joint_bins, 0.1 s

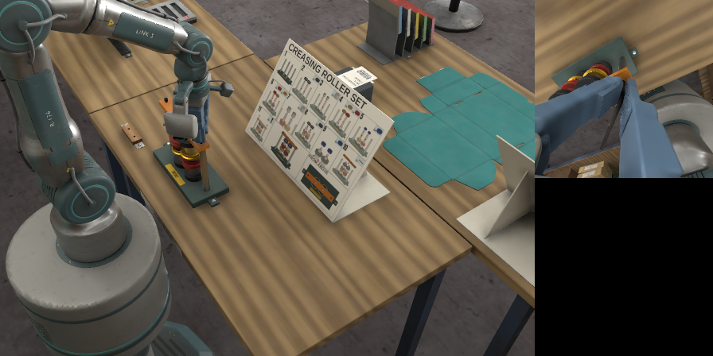R joints 5 -7 134 0 53 -129, 338 -27 208, -1 -1 -100, -83 -56 1, 4. Torso joints 158. Base. Camera -264 -873 1111, 49 50 -71, 71 -70 0

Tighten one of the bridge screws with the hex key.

128 129 127 129 129 170 0 128 128 128 128
